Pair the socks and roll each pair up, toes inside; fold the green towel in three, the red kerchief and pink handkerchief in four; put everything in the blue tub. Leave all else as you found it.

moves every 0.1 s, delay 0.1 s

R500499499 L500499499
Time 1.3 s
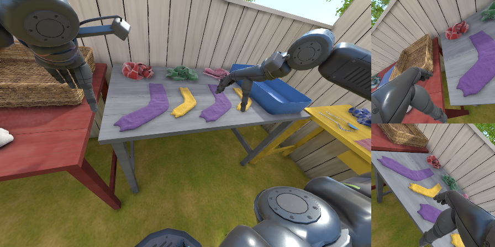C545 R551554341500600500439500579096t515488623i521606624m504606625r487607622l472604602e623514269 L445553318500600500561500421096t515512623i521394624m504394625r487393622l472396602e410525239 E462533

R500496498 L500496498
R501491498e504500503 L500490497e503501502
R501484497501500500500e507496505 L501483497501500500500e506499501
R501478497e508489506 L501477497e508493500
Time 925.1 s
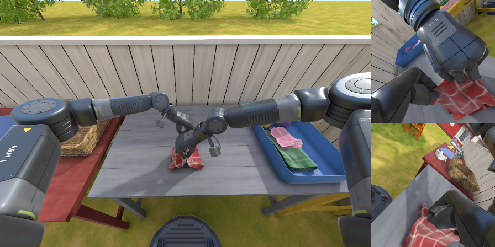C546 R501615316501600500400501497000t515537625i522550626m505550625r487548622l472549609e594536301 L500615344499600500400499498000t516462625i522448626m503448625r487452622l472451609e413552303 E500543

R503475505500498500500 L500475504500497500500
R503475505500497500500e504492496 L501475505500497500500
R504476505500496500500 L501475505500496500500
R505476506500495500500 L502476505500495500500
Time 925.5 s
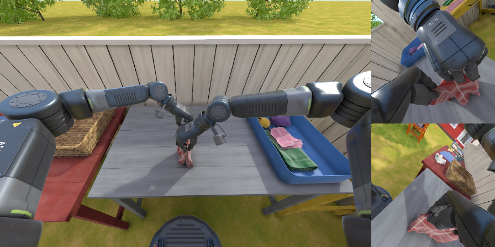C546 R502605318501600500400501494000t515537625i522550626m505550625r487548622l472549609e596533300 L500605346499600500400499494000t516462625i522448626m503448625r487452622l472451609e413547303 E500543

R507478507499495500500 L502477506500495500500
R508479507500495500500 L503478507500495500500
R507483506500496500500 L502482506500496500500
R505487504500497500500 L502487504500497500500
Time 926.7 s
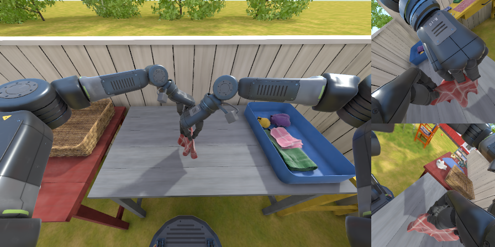C546 R506592323501600500401501484000t515537625i522550626m505550625r487548622l472549609e599533298 L501592350499600499401499484000t516462625i522448626m503448625r487452622l472451609e415540303 E500543

hold
hold
R498496499500498500500 L496495499501498500500
R495492500500496500500 L492491499501496500500
R492487501500495500500 L488486499500495500500e489488493
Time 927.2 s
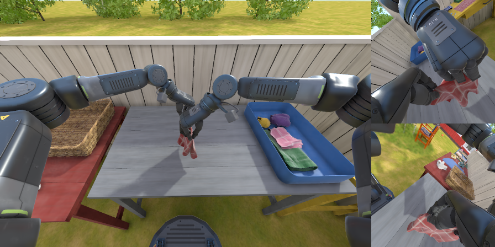C546 R506591323501600500402501482000t515537625i522550626m505550625r487548622l472549609e598533298 L500591350499600500402499482000t516462625i522448626m503448625r487452622l472451609e415540303 E500543

R491483501500494500500e488494505 L485484499500494500500
R490481501500492500500 L483481500500493500500
R490482500501492500500 L483482499500492500500
R490482501501493500500 L484482499500492500500
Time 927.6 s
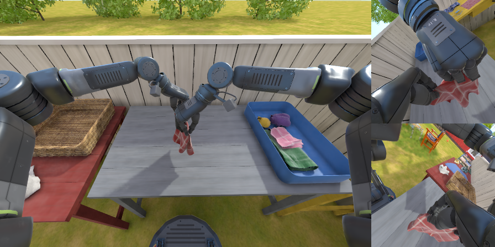C546 R502585324501600500404501473000t515537625i522550626m505550625r487548622l472549609e594530300 L494584350499600500404499473000t517462625i522448626m503448625r487452622l472451609e410535300 E500543

R491482501500493499500 L484482499500492501500
R491482501500492500500 L483482500500492501500
R491483501500492500500 L484482499500493500500
R493486501500494500500 L487485499500494500500
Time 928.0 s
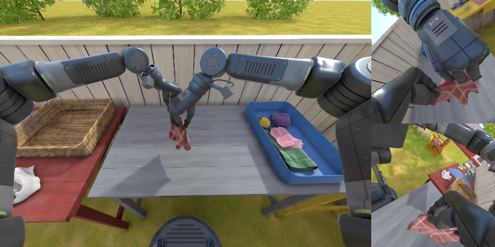C546 R498578325501600501407501462000t515537625i522550626m505550625r487548622l472549609e589529302 L487578350499600500407499462000t517462625i522448626m503448625r487452622l472451609e405531296 E500543

R495489500500496500500e490493502 L491489499500496500500
R498494499500498500500e494495501 L496494499
L499497499500499500500
hold
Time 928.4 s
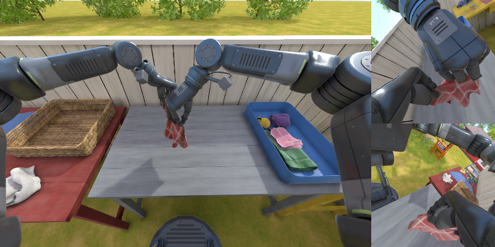C546 R496574325501600500410501457000t515537625i522550626m505550625r487548622l472549609e585527303 L484574350499600500409499458000t517462625i522448626m503449625r487452622l472451609e402529293 E500543

R501499499
hold
hold
hold
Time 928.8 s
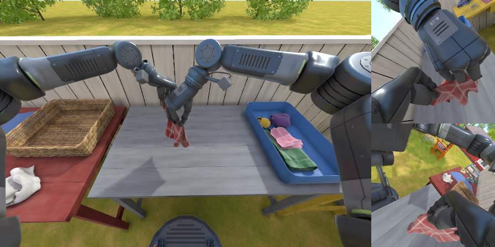C546 R496574325501600500409501458000t515537625i522550626m505550625r487548622l472549609e585527303 L484574350499600500410499457000t517462625i522448626m503449625r487452622l472451609e402529293 E500543

B500497499
B500487496
B500474492
B499461488
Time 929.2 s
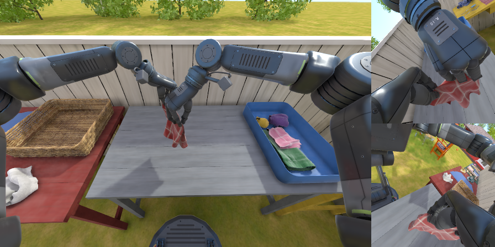C546 R497574325502600500409502458000t515537625i522550626m505550625r487548622l472549609e586527303 L485574351500600500410500457000t517462625i522448626m503449625r487452622l472451609e402529293 E500543

B499450485
B499444483
B499441482
B499443482
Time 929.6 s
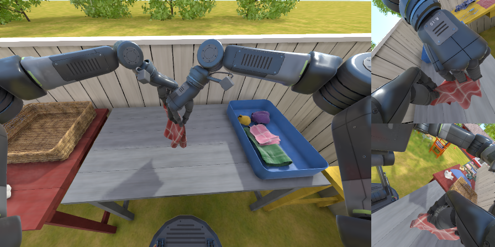C546 R497574325501600500409501458000t515537625i522550626m505550625r487548622l472549609e582528303 L485574350499600500409499458000t517462625i522448626m503449625r487452622l472451609e398528293 E500543

B499448484
B499457487
B499467490
B500480493
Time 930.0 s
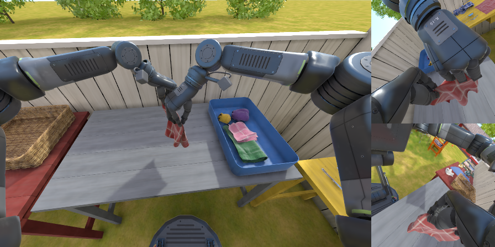C546 R496574325501600500409501458000t515537625i522550626m505550625r487548622l472549609e581527303 L483574350499600500409499457000t517462625i522448626m503449625r487452622l472451609e398529293 E500543

B501491495
B503490488
B506479472
B509464455
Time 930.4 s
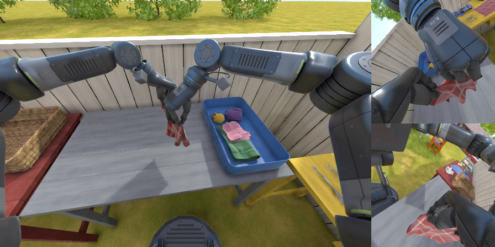C546 R496574325501600501409501458000t515537625i522550626m505550625r487548622l472549609e585527304 L483574351499600500410499457000t517462625i522448626m503449625r487452622l472451609e402529293 E500543

B512453441
B513447434
B513447435
B512451440
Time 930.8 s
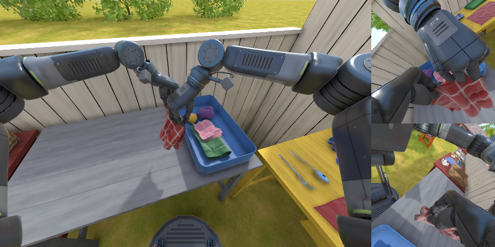C546 R497575325501600500409500458000t515537625i522550626m505550625r487548622l472549609e580528303 L485575350498600499409498458000t517462625i522448626m503449625r487452622l472451609e397528289 E500543

B510460450
B507473465
B503487482
hold
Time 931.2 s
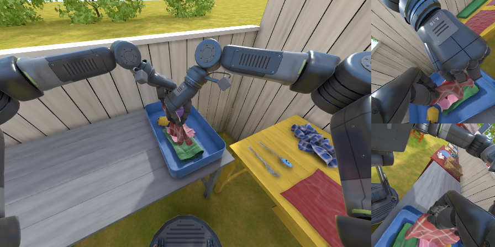C546 R495574324500600500409501457000t515537625i522550626m505550625r487548622l472549609e581527303 L483574350498600500409498458000t517462625i522448626m503449625r487452622l472451609e398529291 E500543

hold
hold
hold
hold
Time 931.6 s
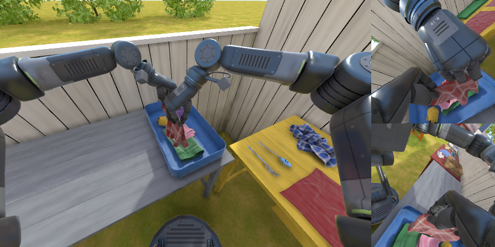C546 R496574325501600501410502457000t515537625i522550626m505550625r487548622l472549609e586527303 L484574350499600500410499457000t517462625i522448626m503449625r487452622l472451609e402529293 E500543

hold
hold
hold
hold
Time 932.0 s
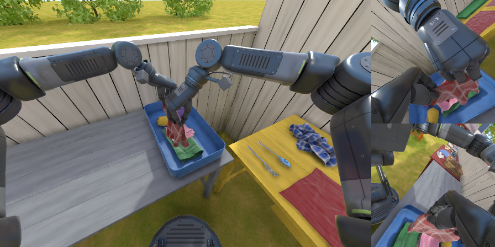C546 R496574325501600500409501458000t515537625i522550626m505550625r487548622l472549609e585527303 L484574350499600500410499457000t517462625i522448626m503449625r487452622l472451609e401529293 E500543

hold
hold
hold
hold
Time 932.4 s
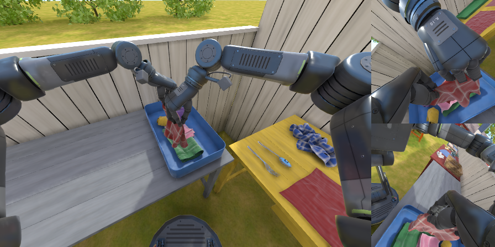C546 R496574325501600500409501458000t515537625i522550626m505550625r487548622l472549609e585527303 L484574350499600500410499457000t517462625i522448626m503449625r487452622l472451609e402529293 E500543

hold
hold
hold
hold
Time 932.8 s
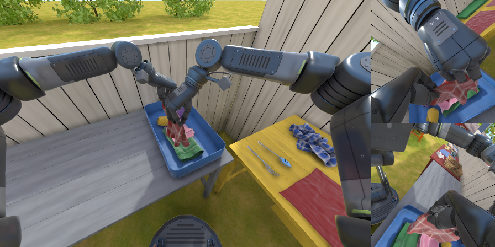C546 R496574325501600500409501458000t515537625i522550626m505550625r487548622l472549609e585527303 L484574350499600500410499457000t517462625i522448626m503449625r487452622l472451609e402529293 E500543

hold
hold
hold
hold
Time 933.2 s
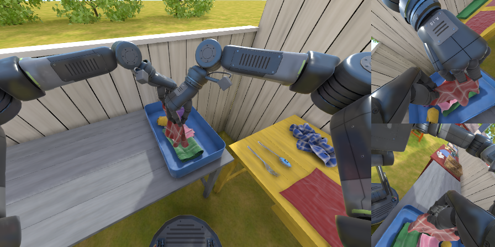C546 R496574325501600500409501458000t515537625i522550626m505550625r487548622l472549609e585527303 L484574350499600500410499457000t517462625i522448626m503449625r487452622l472451609e402529293 E500543

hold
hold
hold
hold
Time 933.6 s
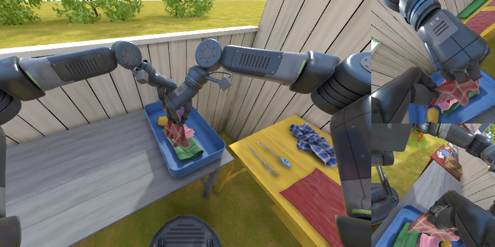C546 R496574325501600500409501458000t515537625i522550626m505550625r487548622l472549609e585527303 L484574350499600500410499457000t517462625i522448626m503449625r487452622l472451609e402529293 E500543

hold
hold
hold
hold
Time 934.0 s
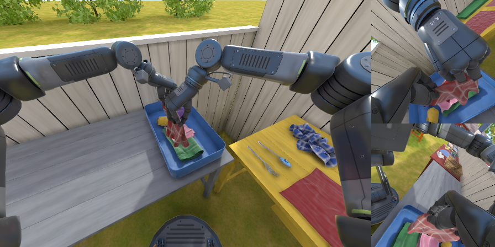C546 R496574325501600500409501458000t515537625i522550626m505550625r487548622l472549609e585527303 L484574350499600500410499457000t517462625i522448626m503449625r487452622l472451609e402529293 E500543

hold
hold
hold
R505500499 L505500500
R510500500 L510500500
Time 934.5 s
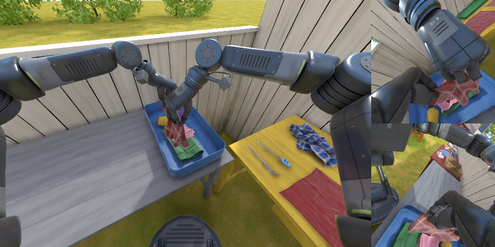C546 R496574325501600500409501458000t515537625i522550626m505550625r487548622l472549609e585527303 L484574350499600500410499457000t517462625i522448626m503449625r487452622l472451609e402529293 E500543

R517501501 L517501501
R521503502 L521502502
R523504502 L523504503
R523504502500501500500 L522505502500501500500
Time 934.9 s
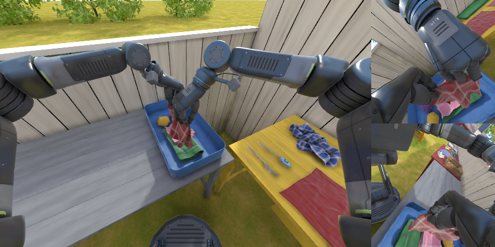C546 R503576326501600500409501458000t515537625i522550626m505550625r487548622l472549609e590529302 L491575352499600500410499457000t517462625i522448626m503449625r487452622l472451609e406529296 E500543

R521505501e515502493 L521505502
R520506501 L521505502
R521506501 L521505502
R522507502 L521507502e518499507
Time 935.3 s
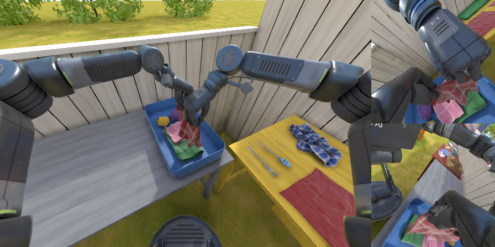C546 R512578327501600500409501458000t515537625i522550626m505550625r487548622l472549609e596531299 L500578353499600500409499458000t517462625i522448626m503449625r487452622l472451609e413530300 E500543

R521507502 L521507502
R520507501 L520507501
R520508500500500499500 L519509501501500499500
R519509500 L519509501
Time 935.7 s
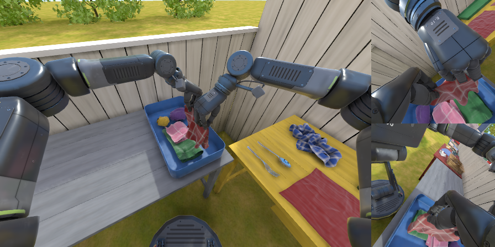C546 R521582329501600500409501458000t515537625i522550626m505550625r487548622l472549609e602534296 L509582354499600500409499458000t517462625i522448626m503449625r487452622l472451609e421530303 E500543

R519510501e511505493 L518509501
R519511501501500499500e511502492 L518510501
R518511501 L517512502500500499500
R517512502 L517512502
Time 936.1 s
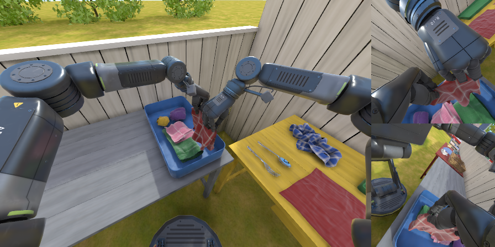C546 R529587329502600501409502458000t515537625i522550626m505550625r487548622l472549609e607536293 L517586355500600500409500458000t517462625i522448626m503449625r487452622l472451609e427532306 E500543

R516513503500500499500 L516512503501500499500
R515514503500501498500 L515514503501500499500
R514515503501500498500 L514515503501500498500e514510504
R513515503501500498500 L512515504501500498500e513508503
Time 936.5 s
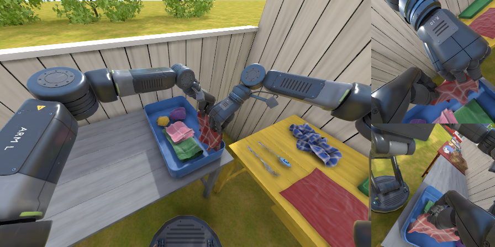C546 R536593331503600501409504459000t515537625i522550626m505550625r487548622l472549609e610539291 L524593357501600501409501458000t517462625i522448626m503449625r487452622l472451609e434536308 E500543

R511517503 L510516503501500498500
R508518502501500498500 L508518502501500498500
R505520501501500497500 L505520501501500497500
R502520500501500497500e499503501 L501520500501500497500
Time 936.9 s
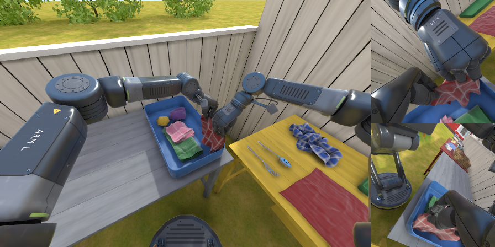C546 R541600333506600503409506458000t515537625i522550626m505550625r487548622l472549609e611542290 L529600358504600502409504458000t517462625i522448626m503449625r487452622l472451609e438540309 E500543

R500517499501500498500 L499517500501500497500
R499511499501500498500 L499511500
R499506498501500499500 L499506499
R499501499
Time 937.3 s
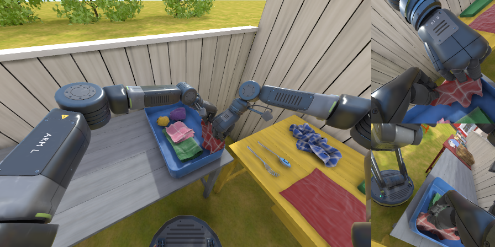C546 R541607333509600504410510458000t515537625i522550626m505550625r487548622l472549609e611544291 L529607359507600503409507458000t517462625i522448626m503449625r487452622l472451609e438546309 E500543

hold
hold
hold
hold
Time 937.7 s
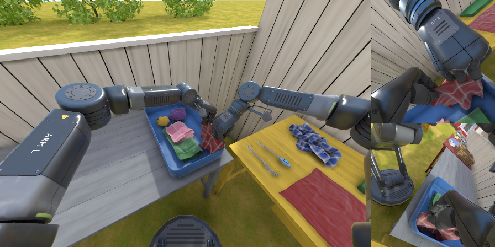C546 R541608333509600504410510458000t515537625i522550626m505550625r487548622l472549609e611544291 L529608359507600503409507458000t517462625i522448626m503449625r487452622l472451609e438546309 E500543

L498498499
hold
L498498499
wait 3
R496499497 L495499498501500499500
R491499496500500499500 L491500497
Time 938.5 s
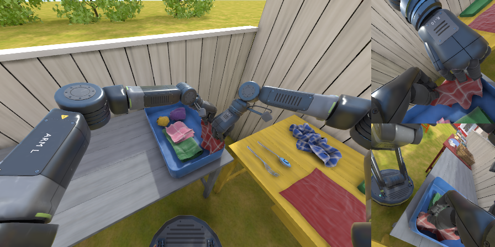C546 R541608333509600504410510459000t515537625i522550626m505550625r487548622l472549609e611544291 L529607359507600503409507458000t517462625i522448626m503449625r487452622l472451609e437546309 E500543

R486500494 L486500495501501499500
R483500493501501498500 L483500494501501498500
R482501493501501498500 L482501493501500498500
R482501493501500498500 L482501493501500498500e481497496
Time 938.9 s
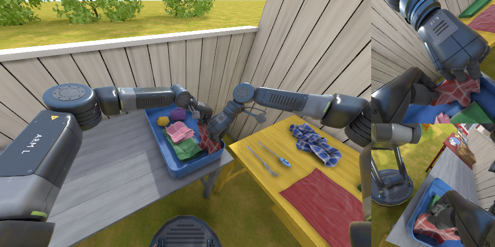C546 R536608331511599505410512459000t515537625i522550626m505550625r487548622l472549609e609544293 L524608357509599504409510459000t517462625i522448626m503449625r487452622l472451609e431546308 E500543

R482501493t505539480 L482501493
R481501493 L482501493500500499500
R482502493500500499500e490497507 L482502493500500499500
R482502493e488496508 L482502493
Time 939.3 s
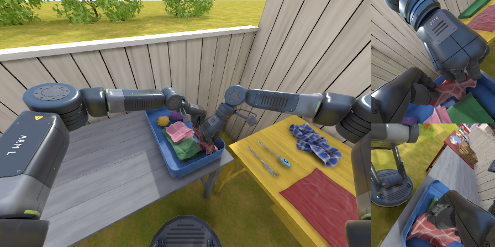C546 R529609329512599505410513459000t515537625i522551626m505550625r487548622l472549609e605543295 L517609354511599505410512459000t517462625i522448626m503449625r487452622l472451609e424545307 E500543

R482502493501500499500 L482502493500500499500
R482502493 L482502494
R483503493 L482504494
R483505494 L483505494
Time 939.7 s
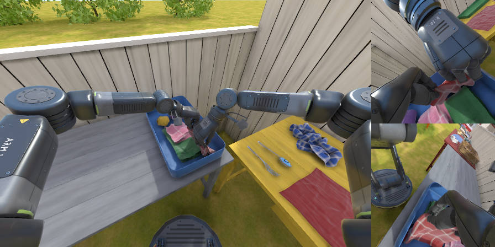C546 R522610326514599506410515459000t515537625i522551626m505550625r487548622l472549609e601542298 L509610352512599505410513459000t517462625i522448626m503449625r487452622l472451609e416545304 E500543

R484506494 L483506494
R485507494 L484507494
R485508494 L485508494e488501494
R486509495 L486508495
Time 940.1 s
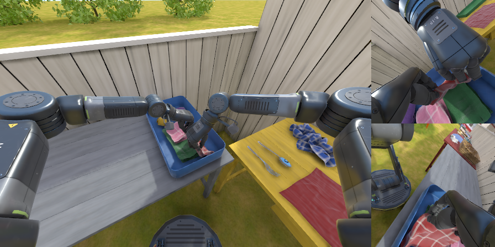C546 R515613324514599506410515459000t515537625i522551626m505550625r487548622l472549609e597543301 L503613350512599505410513459000t517462625i522448626m503449625r487452622l472451609e410547301 E500543

R489507496 L489507496
R492506496 L492506496
L496502498
R499500498
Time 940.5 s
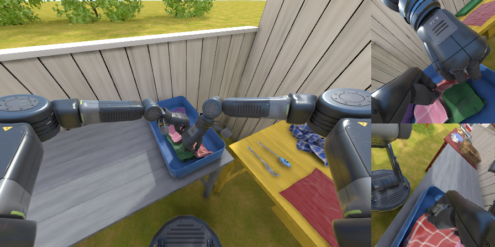C546 R511617323514599506410515459000t515537625i522551626m505550625r487548622l472549609e593545303 L498617348512599505410513459000t517462625i522448626m503449625r487452622l472451609e407548300 E500543

R500499499 L500499499501500500500
L500499499
hold
hold
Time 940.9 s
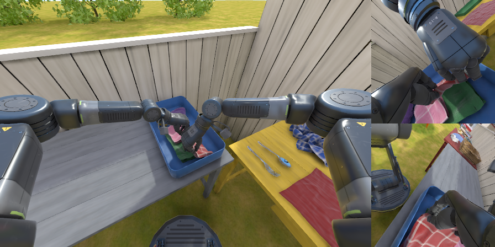C546 R510617323513599506410515459000t515537625i522551626m505550625r487548622l472549609e593545303 L498617349512599506410513459000t517462625i522448626m503449625r487452622l472451609e406548299 E500543

hold
R501499499 L501499499
hold
L501499499
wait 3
R498501499e498499501 L498501498
R496504498e496499502 L496503498
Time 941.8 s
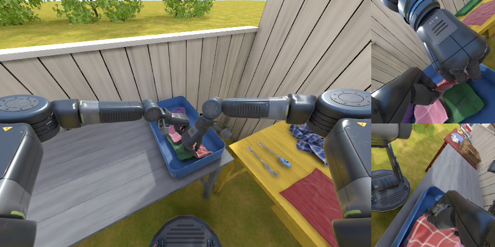C546 R511617323513599506410515459000t515537625i522551626m505550625r487548622l472549609e593545303 L499617349512599506410513459000t517462625i522448626m503449625r487452622l472451609e407548300 E500543

R493507497 L493506497499500500500
R491508497 L491508497
R491510497500501501500 L490509497
R490510497 L490510496500500501500
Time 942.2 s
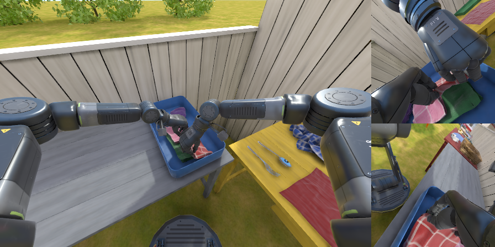C546 R508619322513599506410515459000t515537625i522551626m505550625r487548622l472549609e590546304 L496619348512599505410513459000t517462625i522448626m503449625r487452622l472451609e405550299 E500543

R491510496500500501500 L490510496
R491511496 L491510496499500501500
R492511497500500501500 L491511497
R492511497 L492511497499500501500
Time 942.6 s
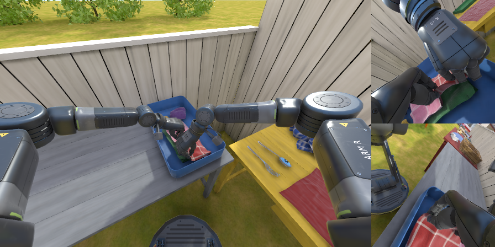C546 R504624321512599506410514459000t515537625i522551626m505550625r487548622l472549609e587549306 L492624347511599505410512459000t517462625i522448626m503449625r487452622l472451609e402552297 E500543

R492511497499500501500 L492511497
R492511497499500502500e494507502 L492511497500500502500
R493511497 L493511497
R494511497500500501500 L494511497499500502500e500502500
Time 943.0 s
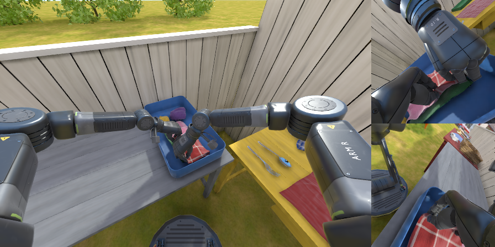C546 R500629320511599505410512459000t515537625i522551626m505550625r487548622l472549609e584552307 L488629346509599504409510459000t517462625i522448626m503449625r487452622l472451609e401555296 E500543

R495509497500500501500 L495509498e500502500
R496506498500500501500 L496506499e500502500
hold
R500501499
